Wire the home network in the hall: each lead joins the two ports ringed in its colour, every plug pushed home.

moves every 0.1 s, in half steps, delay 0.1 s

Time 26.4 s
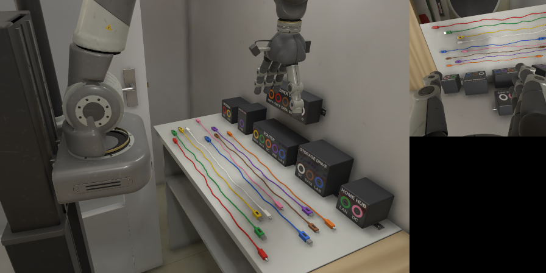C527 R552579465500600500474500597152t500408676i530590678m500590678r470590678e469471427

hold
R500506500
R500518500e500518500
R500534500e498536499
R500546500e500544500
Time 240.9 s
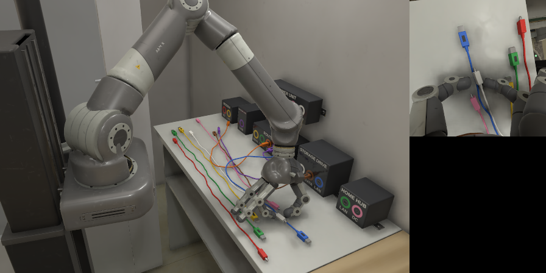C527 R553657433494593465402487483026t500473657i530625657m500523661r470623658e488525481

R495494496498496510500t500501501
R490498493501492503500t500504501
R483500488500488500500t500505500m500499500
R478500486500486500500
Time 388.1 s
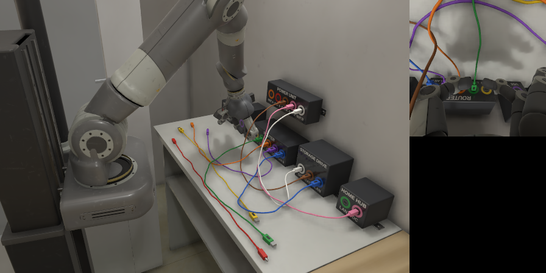C527 R531637523522596517452495588018t500478658i530623658m500519660r470625657e501508435

R406474460t500501500
R410476455e442454474
R429478439
R450482421
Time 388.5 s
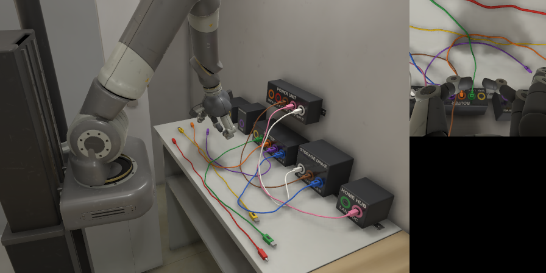C527 R512632512522596517453495588017t500478658i530623658m500519660r470625657e487497429

R484488409e433462450
R512494405e431468458
R532498405e433474470
R539498404499502502500e439480479
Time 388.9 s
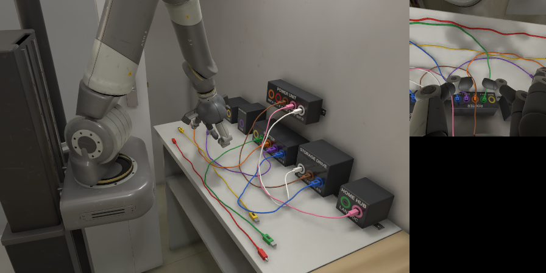C527 R513630491522596517452495588017t500478658i530623658m500519660r470625657e470489420

R539498404498518504500e448484488
R539498404497538503500e457490494
R538496405497552503500e465492500
R537496407498564504500e477494503
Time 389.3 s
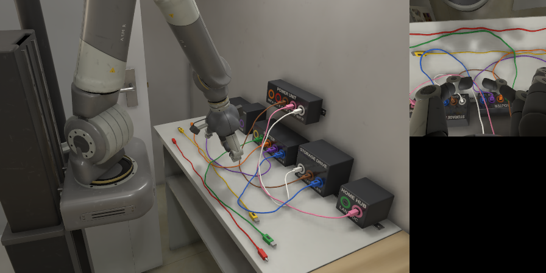C527 R522630470523597511476495597017t500478658i530623658m500519660r470625657e461486418

R537498409499570502500e488496501
R536502411499572502500
R532506414498572504500
R530514415498574504500
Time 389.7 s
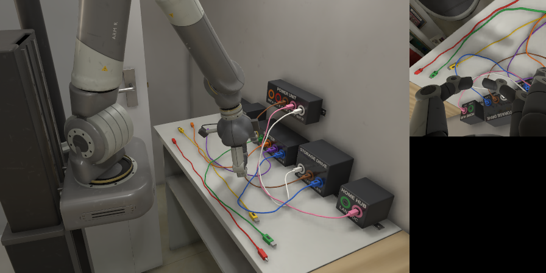C527 R530630449523597499530494595017t500478658i530623658m500519660r470625657e461486417

R529524412499574502500
R527532411499572502500
R524538412499566502500
R521542415499558502500
